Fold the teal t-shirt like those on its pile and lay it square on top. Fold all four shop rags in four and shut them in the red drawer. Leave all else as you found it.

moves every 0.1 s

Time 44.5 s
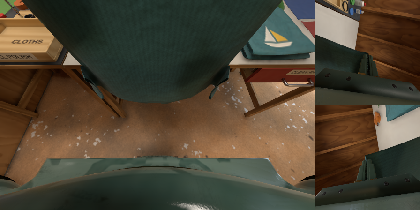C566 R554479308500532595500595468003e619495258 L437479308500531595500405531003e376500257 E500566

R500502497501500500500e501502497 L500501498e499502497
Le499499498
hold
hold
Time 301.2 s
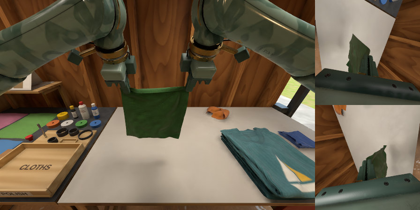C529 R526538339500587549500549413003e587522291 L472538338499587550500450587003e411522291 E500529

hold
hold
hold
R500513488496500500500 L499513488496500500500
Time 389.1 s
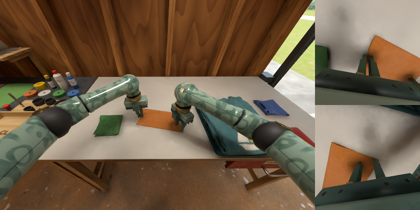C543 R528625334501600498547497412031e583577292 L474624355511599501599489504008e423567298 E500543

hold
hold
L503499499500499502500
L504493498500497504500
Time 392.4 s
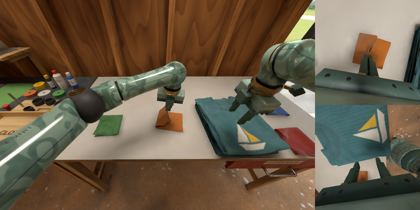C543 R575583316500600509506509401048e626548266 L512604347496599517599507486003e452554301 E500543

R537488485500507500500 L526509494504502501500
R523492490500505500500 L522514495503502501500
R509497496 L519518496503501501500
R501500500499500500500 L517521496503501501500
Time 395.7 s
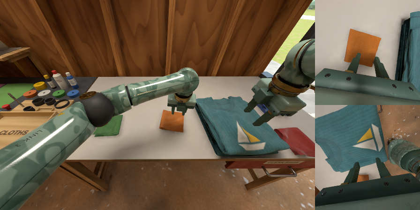C543 R583580313500600509501509400048e631546257 L521605343501598520599502486040e456555300 E500543

L458485498495497502500e463488508
L459485498495497502503
L458485498494497502500
L458486498495497503500
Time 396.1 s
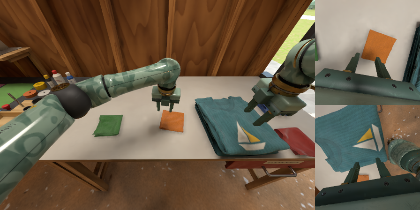C543 R583580312500600509501509400048e630546257 L504598342498599514599503490046e441550302 E500543

L458494498496497503500
L459503497497497503500
L459508497497497504500
L459509497497498504500
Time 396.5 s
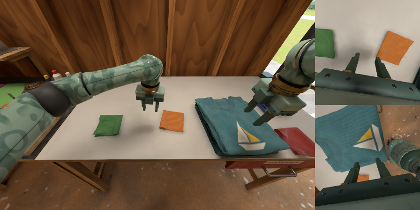C543 R583580312500600509501509400048e631546257 L487598342494599509600507494046e428549302 E500543

L459509497497498504500
L459509497497498503500
L460508498497498503500
L460508498498498503500
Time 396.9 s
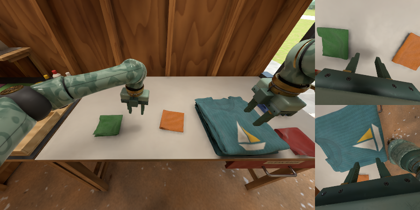C543 R583580312500600509501509400048e631546257 L470602341489599505599511496046e416551299 E500543

L460508497498497504500
L460509497498497504503
L460509497497498504500
L463508497498498503500
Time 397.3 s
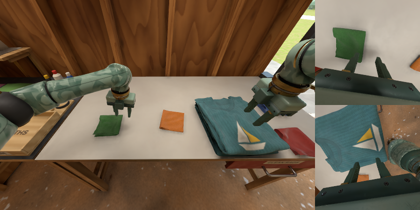C543 R583580312500600509501509400048e631546257 L454606339484599501599516499049e405552295 E500543

L476504498
hold
hold
hold
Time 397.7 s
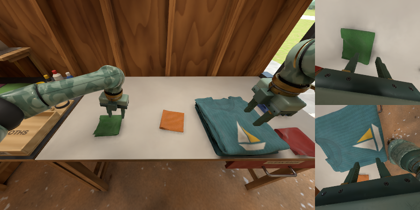C543 R583580312500600509501509400048e630546257 L448607339483599500599517500049e401553293 E500543

hold
hold
L498509499500501501500
L495519498500503501500
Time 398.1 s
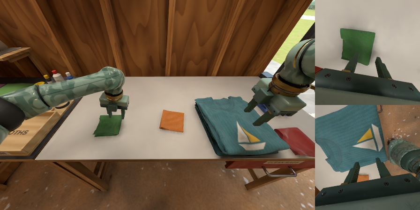C543 R583580313500600509501509400048e630546257 L447610339482598500598518499049e401553293 E500543

L494525497500504500500
L494523498500503500500
L497518498500502500500
L499513499
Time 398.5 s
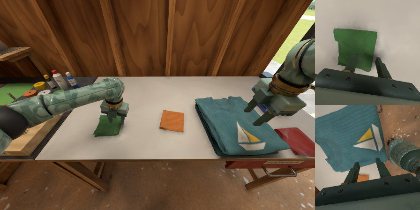C543 R583580312500600509501509400048e630546257 L445619338482598501598518495049e400560291 E500543

L500512499
L500511500
L500511500
L500510500500500501496
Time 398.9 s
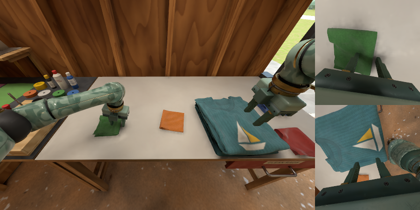C543 R583580312500600509501509400048e630546257 L445623338482598501598518495048e401563290 E500543

L499507500
L496505500500500503496
L495505500
L493505500500500504494
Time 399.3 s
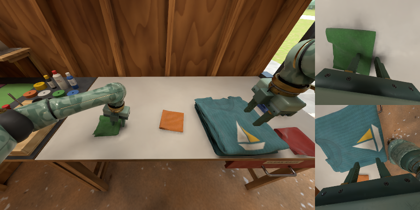C543 R583581313500600509501509400048e630546257 L445623339481598501598519495037e401563291 E500543

L492505500501500505500
L492505500501500506494
L491506500500500507500
L491506500500500507492
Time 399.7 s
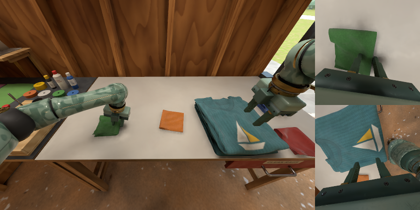C543 R583581313500600509501509400048e630546258 L445623339477597501597523495033e402562292 E500543

L490506500501500508500
L490506500501500509497
L489506500500500508500
L490507500500500507495
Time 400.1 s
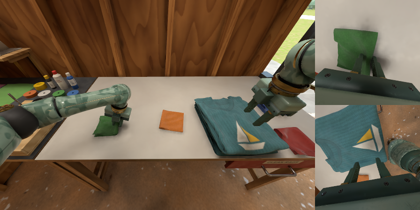C543 R583581313500600509501509400048e630546257 L443623339469595502595531495021e404561293 E500543

L489507500500500507500
L491507500500500507496
L490507500500500507500
L490507500500500507491
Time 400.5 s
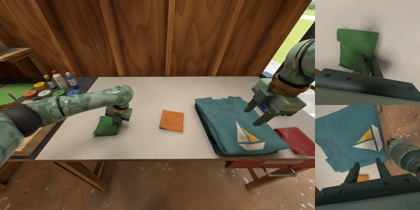C543 R583581313500600509501509400048e630546258 L442623339463593502593537495014e406561294 E500543

L490507500
L491506500500500503493
L491506500500500502493
L491505499501500502494
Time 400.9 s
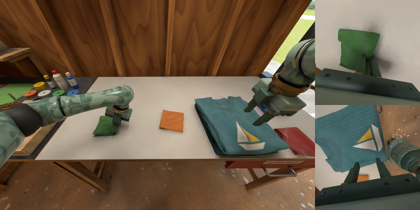C543 R583580313500600509501509400048e630546257 L442623339461592502592539496013e407560295 E500543

hold
hold
hold
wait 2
L493498500499500502500
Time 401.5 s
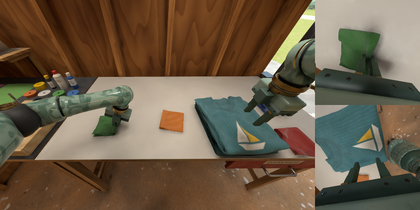C543 R583580313500600509501509400048e630546257 L442623339461592502592539496013e406560294 E500543

L493490500
L497483500499500501500
L500479499
L501479499498500500500
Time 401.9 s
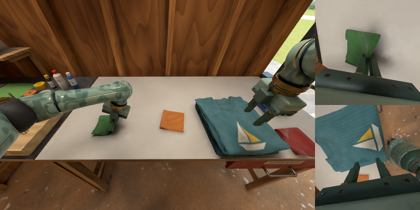C543 R583580312500600509501509400048e630545257 L440616339460591501591540495013e406556295 E500543

L499480500
L496481500499499498500
L492482499500499496500
L491482498500499494500
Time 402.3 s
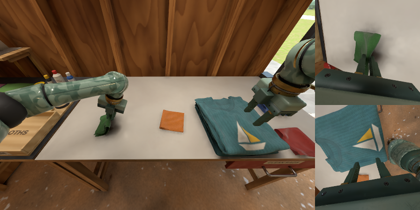C543 R583580312500600509501509400048e630546257 L438609338463593500593537496013e403551294 E500543

L490482498500500494500
L490481499500500494500
L490481499500499494500
L490482498500499494500
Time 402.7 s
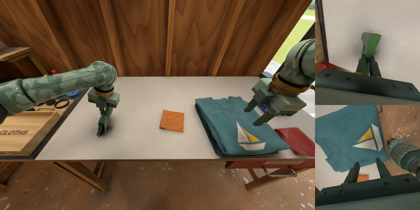C543 R583580312500600509501509400048e630546257 L434601338472596500596528496013e397548290 E500543

L491481497500499494500
L493477495500499493500
L495473492500499492500
L496470490500499492500
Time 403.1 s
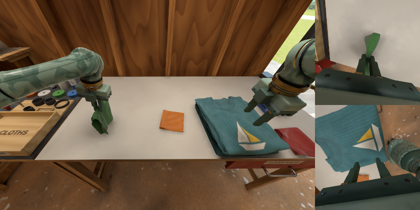C543 R583580312500600509501509400048e631545257 L432593336481598500598519498013e390544286 E500543

L497470490500499492500
L497470490500499492500
L497470490500499492500
L497470490499498492500
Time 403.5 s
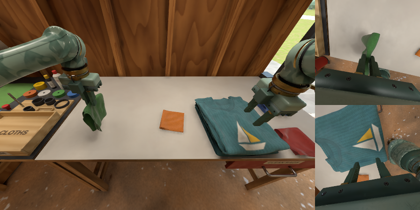C543 R583580312500600509501509400048e631546257 L431580332493600501600507499013e385538281 E500543

L497472491499498492500
L498482494
L499493497500500498500
hold
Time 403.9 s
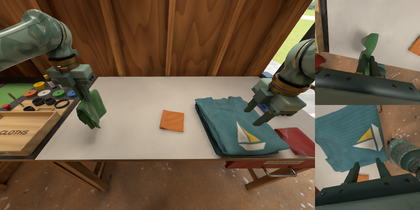C543 R583580312500600509501509400048e630546257 L430572329500600500600500501012e382535278 E500543

hold
hold
hold
hold
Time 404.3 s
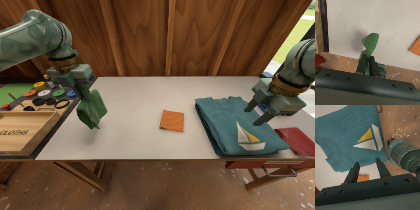C543 R583580312500600509501509400048e631546257 L430573329500600500600500500012e382535278 E500543

hold
hold
hold
hold
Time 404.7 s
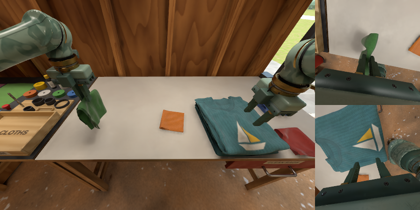C543 R583580312500600509501509400048e631546257 L430573329500600500600500500012e382535278 E500543

L500499500 B499497500
B496493500
B493488500
B490484500
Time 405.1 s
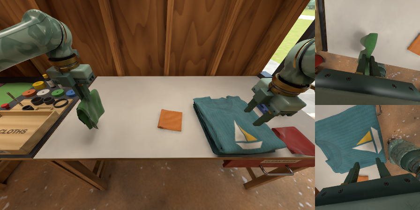C543 R583580312500600509501509400048e631545257 L430573330500600500600500500012e383535278 E500543

B488480500
B486475500
B484471500
R501500499 B481467500
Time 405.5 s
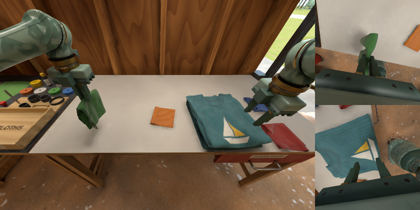C543 R583580312500600509501509400048e629545258 L430573330500600500600500500012e381535279 E500543

B479464500
B478461500
B476458500
B475456500
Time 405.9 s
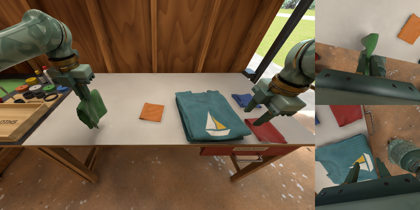C543 R583580312500600509501509400048e628545258 L430573330500600500600500500012e380535279 E500543

B473454500
B472452499
B472451499
B472450500
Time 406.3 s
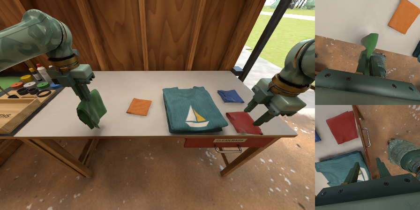C543 R583580312500600509501509400048e631546257 L430572330500600500600500500012e382535278 E500543

B472450500
B472451500
B472451500
B472452500
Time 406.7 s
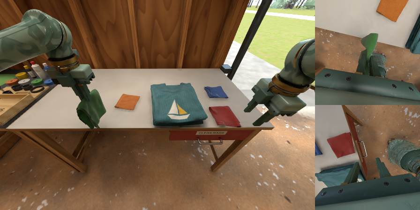C543 R583580312500600509501509400048e628546259 L430572330500600500600500500012e380535280 E500543

B473454500
B475456500
B477459500
B478462500
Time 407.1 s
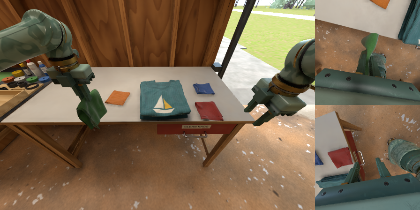C543 R583580312500600509501509400048e628546258 L430572330500600500600500500012e380535279 E500543

B479464499
B481468500
B484472500
B486476500
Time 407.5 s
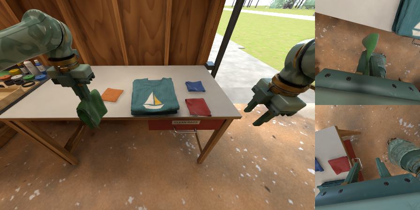C543 R583580313500600509501509400048e630546257 L430572330500600500600500500012e382535279 E500543

B489480500
B491485500
B494489500
B497494500
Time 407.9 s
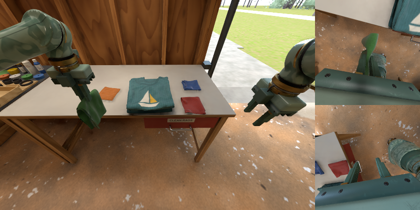C543 R583580313500600509501509400048e630546257 L430572330500600500600500500012e382535279 E500543

hold
hold
hold
hold
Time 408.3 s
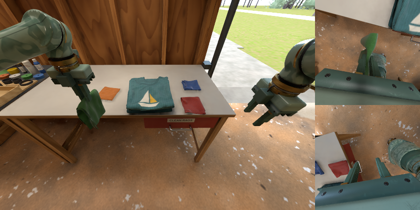C543 R583580312500600509501509400048e631546257 L430573330500600500600500500012e382535278 E500543

hold
hold
hold
hold
